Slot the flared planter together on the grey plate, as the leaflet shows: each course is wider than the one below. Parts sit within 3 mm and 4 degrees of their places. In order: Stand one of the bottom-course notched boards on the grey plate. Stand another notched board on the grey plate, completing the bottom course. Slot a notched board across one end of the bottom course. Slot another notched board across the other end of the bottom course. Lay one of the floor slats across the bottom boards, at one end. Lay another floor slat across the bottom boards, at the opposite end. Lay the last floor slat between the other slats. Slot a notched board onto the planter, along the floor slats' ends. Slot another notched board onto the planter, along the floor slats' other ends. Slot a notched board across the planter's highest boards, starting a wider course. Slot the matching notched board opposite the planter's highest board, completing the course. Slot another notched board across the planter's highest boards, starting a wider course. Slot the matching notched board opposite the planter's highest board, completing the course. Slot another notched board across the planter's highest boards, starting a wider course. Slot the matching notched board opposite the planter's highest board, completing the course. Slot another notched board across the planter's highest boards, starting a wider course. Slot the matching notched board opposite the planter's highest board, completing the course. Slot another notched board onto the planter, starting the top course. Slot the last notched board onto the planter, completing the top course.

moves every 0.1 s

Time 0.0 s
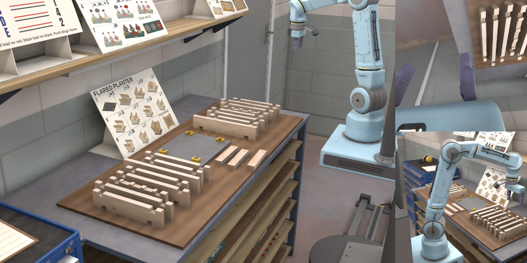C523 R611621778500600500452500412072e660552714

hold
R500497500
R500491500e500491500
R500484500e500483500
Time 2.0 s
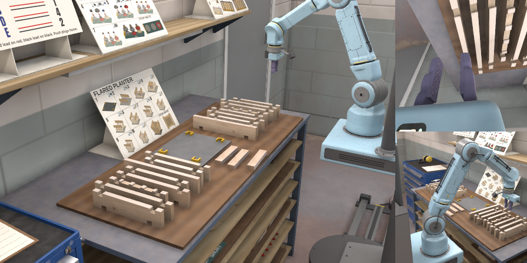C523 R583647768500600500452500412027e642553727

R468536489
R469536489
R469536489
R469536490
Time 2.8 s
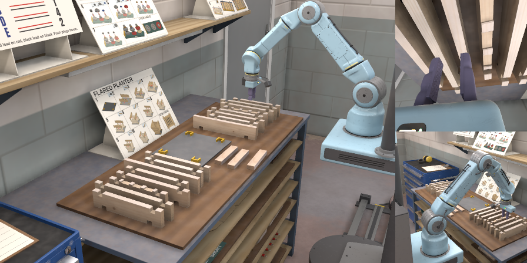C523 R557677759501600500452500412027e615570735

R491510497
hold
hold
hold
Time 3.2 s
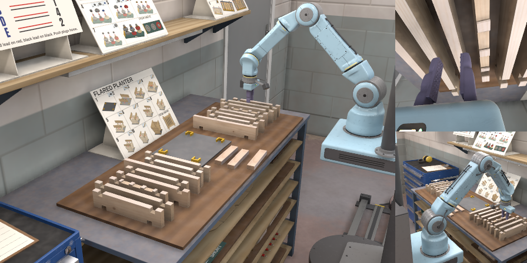C523 R556679759500600500452500412027e612572735

R493503486
R485507473
R485511472
R491513483
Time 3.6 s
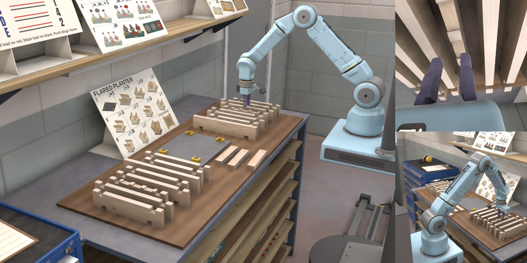C523 R551682750500600500452500412027e608574731

R496519492
R498523497
R500524501
R501520502
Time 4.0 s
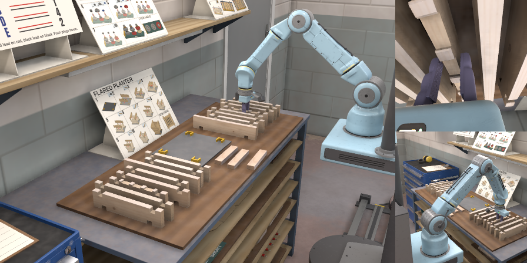C523 R550692749500600500452500412027e604579732

R501514502
R501507502
hold
hold
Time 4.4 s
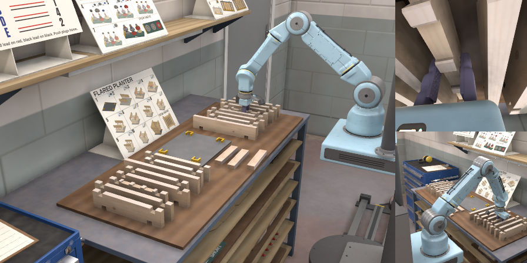C523 R551694749500600500452500412027e602581733

R500500500500499500473
hold
hold
hold
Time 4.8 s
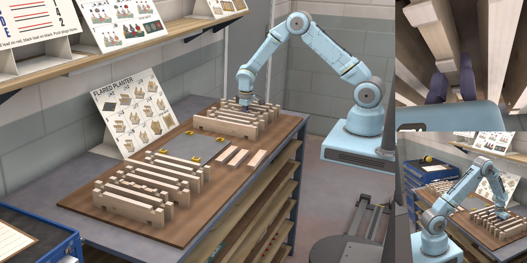C523 R551694749500600500453500412017e602581733

hold
hold
hold
hold
R500487500
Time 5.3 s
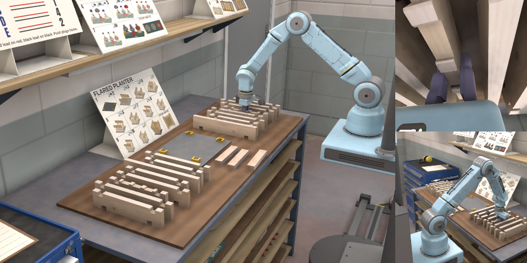C523 R551694749500600500453500412016e602581733

R500472500500501500500
R500459499500504501500
R498453496500508501500
R493458487499513501500
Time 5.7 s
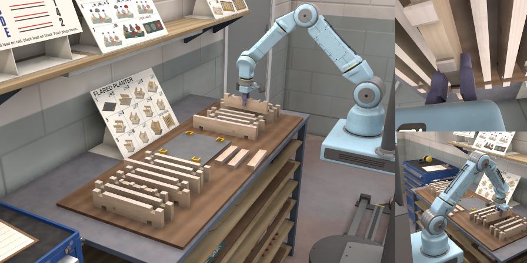C523 R550676748499600500445499416016e609572729

R487467475499517501500
R482482466499519501500
R479491461499519502500
R478499459499519502500
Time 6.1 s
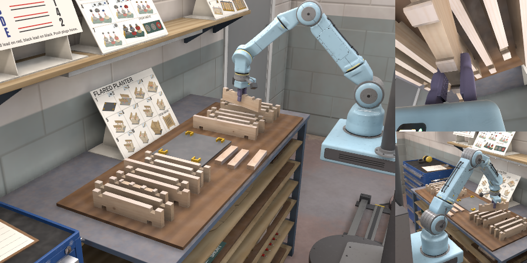C523 R542669733496600499424497435016e608569718

R478503459499518501500e487506477
R478505459499518501500e486507477
R479505461499518502500e486507475
R478505459499519502500e486508472
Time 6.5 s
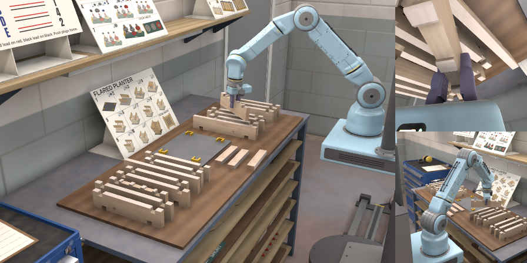C523 R532671715494600499409494459016e602571708

R479505459499519502500e487510472
R479505460500519502500e487511471
R479505459500518502500
R478505459499518502500
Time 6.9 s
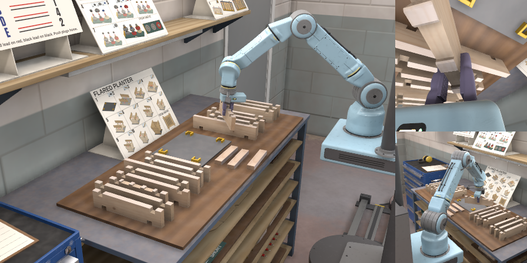C523 R523673698491600501401492486016e597576695

R478505460499519501500
R478504460499519502500
R479505460499518502500
R479506460499518502500
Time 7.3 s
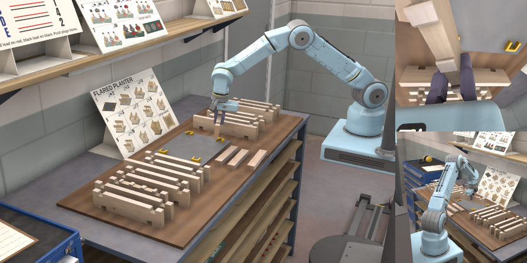C523 R514676680490599502402489514016e591584682

R479508461499518502500
R480514462499519502500
R482520467499518502500
R488523478499515501500
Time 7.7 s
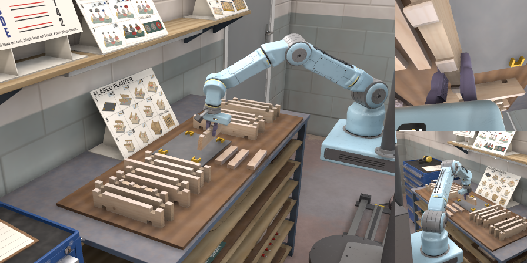C523 R505683665488599504409487540016e586595669

R494521489499511501500
R498512497500506501500
hold
hold
hold
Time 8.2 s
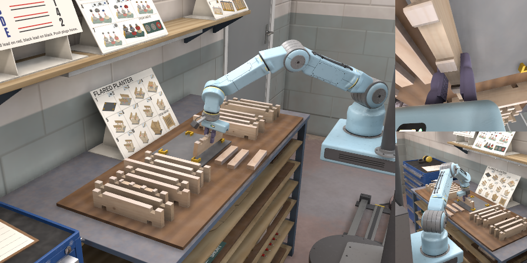C523 R504687663488599505413487547016e585601666

R499500501
R499501502
R499503502
R500505501
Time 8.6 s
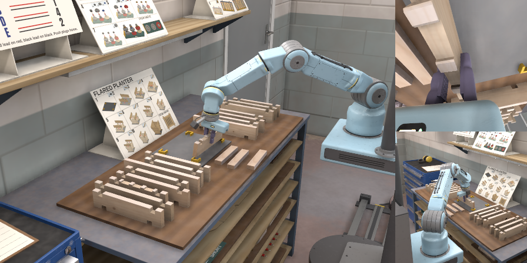C523 R504688664488599505413487547016e584601667

R500505500
R501504501
R502503502501500499500
R503502503501500499500
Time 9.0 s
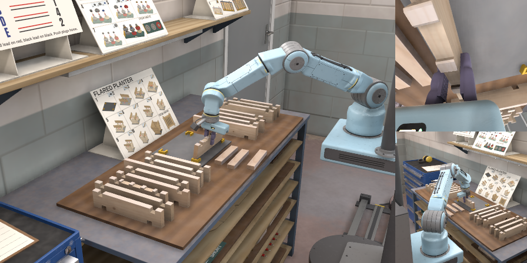C523 R505689664489599506413487547016e584602666

R504502502
R505502501500500499500
R504503500499500496500
R502504501497501493500
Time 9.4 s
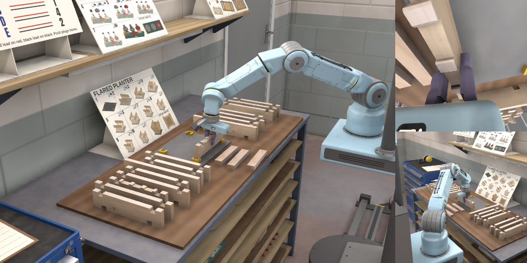C523 R505689664491599505412489547016e584602666

R500507501496500491500
R498509501496500492500
R498507501498500495500
R499503501
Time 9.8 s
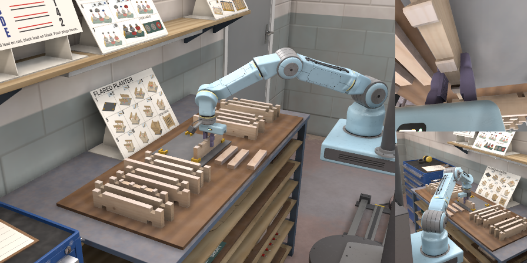C523 R504692664500600501412500547016e580609670

hold
R500501500
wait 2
R500501500500500500511
hold
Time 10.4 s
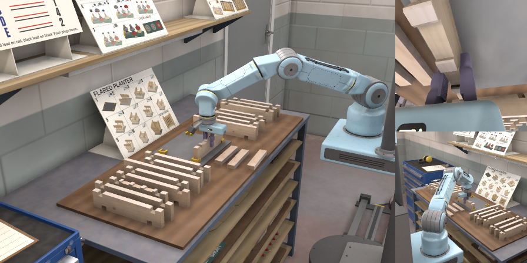C523 R504693664500600500412500547018e580609670

hold
hold
R499498501
R498495501
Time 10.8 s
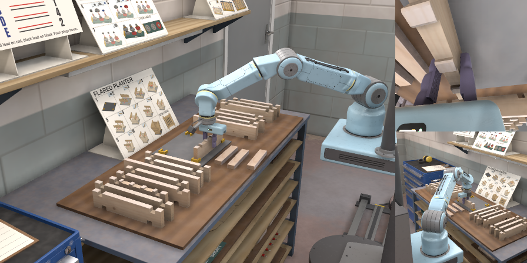C523 R504692665500600501412500547027e580609670

R498487501
R499477501
R500470501500497500500
R500468502500494500500
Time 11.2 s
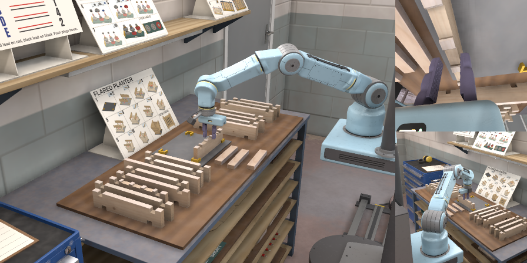C523 R504682665500600500411500545027e581605671

R500474502500489500500
R500485503500484500500
R500493503500482499500
R500495503500482499500
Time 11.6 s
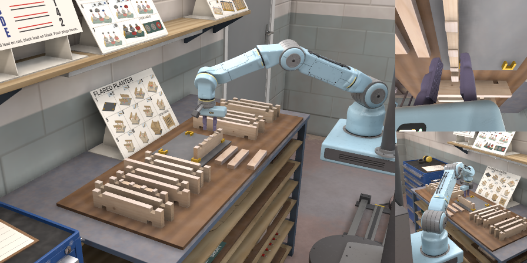C523 R504676666500600500403500523027e582602673

R500495504500482500500
R501496505500481500500
R501497506500481500500
R500499506500481500500
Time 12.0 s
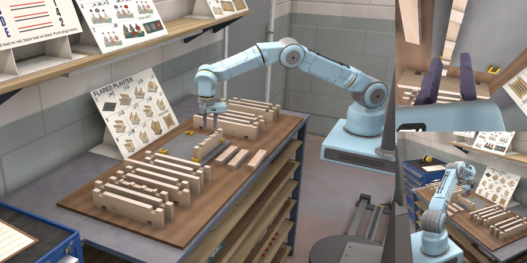C523 R504674669500600500400500495027e582600676

R500500506500481500500
R500502506500481500500
R501503506500482500500
R501503506500482500500
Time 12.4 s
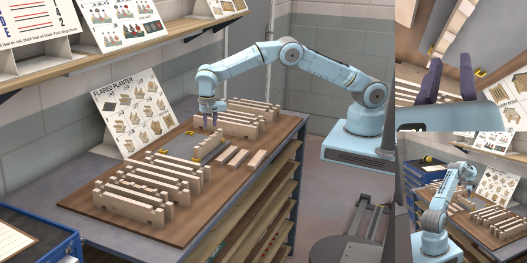C523 R504675671500600500406500467027e582599679

R500503505500482500500
R500503506500481500500
R500504506500481500500
R501503505500481500500
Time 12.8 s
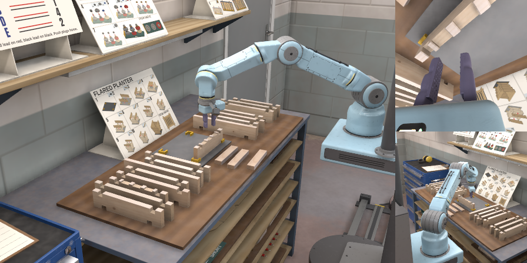C523 R504676674500600500419500441027e582599682

R501503505500482500500
R500503506500481500500
R500504506500481500500
R500504506500482500500
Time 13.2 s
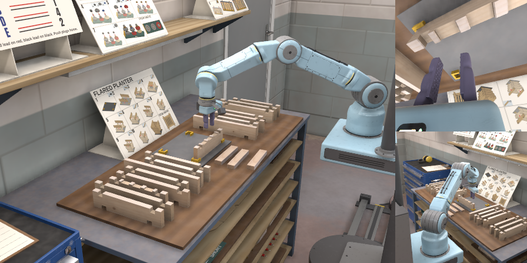C523 R505678676500600500439500421027e581599685

R501503505500484500500
R501502503500487500500
R500501502500492500500
R500501501500497500500
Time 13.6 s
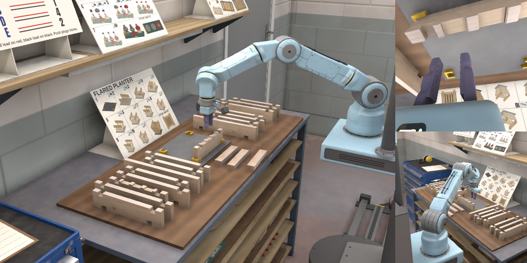C523 R505679677500600500452500412027e581599687

hold
R500500500
hold
B500502500
B500508500
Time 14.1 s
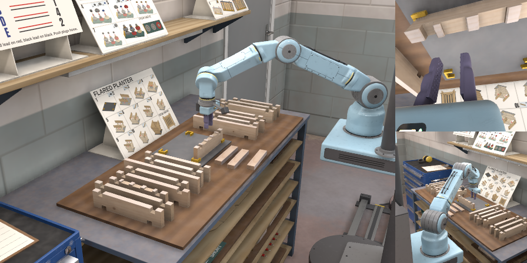C523 R504679677500600500453500412027e581599687

B500517500
B500526500
B500534500
B500542500
